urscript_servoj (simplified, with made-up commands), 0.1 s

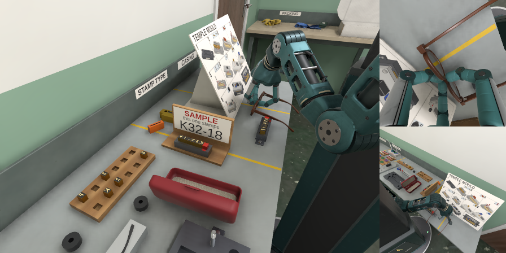R joints 122 7 113 -5 -78 -164, -129 -347 23, 5 -12 -99, 73 69 -4, 3, tips 0 -8 136, 13 8 135, -6 3 136. Torso joints 668. Base. Camera 497 -52 395, -57 -57 -59, -71 71 0
servoj([2.1280, 0.1221, 1.9763, -0.0852, -1.3529, -2.8567])
rq_move(249)
set_thumb([0.000, -0.008, 0.136])
set_index([0.013, 0.008, 0.135])
set_middle([-0.006, 0.003, 0.136])
set_torso([0.668])
set_base([0.000, 0.000, 0.0000])

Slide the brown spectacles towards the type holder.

servoj([2.1265, 0.1226, 1.9736, -0.0868, -1.3522, -2.8559])
rq_move(255)
set_thumb([0.000, -0.006, 0.134])
set_index([0.009, 0.006, 0.133])
set_middle([-0.001, 0.001, 0.132])
